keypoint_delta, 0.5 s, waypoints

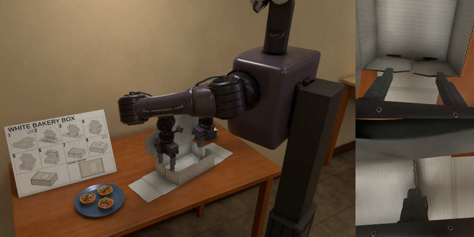R 127 793 1310, -13 98 15, 74 0 68, 0. L -34 790 1128, 1 100 0, 68 -1 -74, 69. Base. Camera 876, 1 44 90, 100 -2 0

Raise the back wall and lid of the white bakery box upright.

R539490541499500495505500501 L501508500501501497495499503 B500500500
